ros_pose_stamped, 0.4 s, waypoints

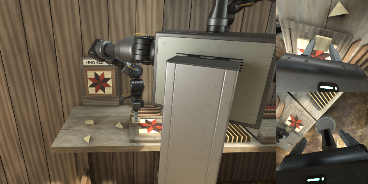R 317 13 453, 0 0 -100, 0 -100 0, 110. L 291 417 78, 1 0 -100, 86 51 1, 48. Base. Camera -673 -91 654, 83 43 -35, 46 -89 2
right_pose: {position: {x: 0.3167, y: 0.0127, z: 0.4529}, orientation: {x: 1.000, y: 0.000, z: 0.000, w: 0.001}}
right_gripper: {position: 0.1100}
left_pose: {position: {x: 0.2908, y: 0.4165, z: 0.0782}, orientation: {x: 0.496, y: 0.868, z: 0.002, w: 0.002}}
left_gripper: {position: 0.0483}
base: {forward: 0.0000, left: 0.0000, turn_left: 0.000}

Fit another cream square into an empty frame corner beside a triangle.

right_pose: {position: {x: 0.3168, y: 0.0125, z: 0.4527}, orientation: {x: 1.000, y: 0.000, z: 0.000, w: 0.000}}
left_pose: {position: {x: 0.2989, y: 0.2694, z: 0.0731}, orientation: {x: 0.496, y: 0.868, z: 0.002, w: 0.002}}
left_gripper: {position: 0.0388}
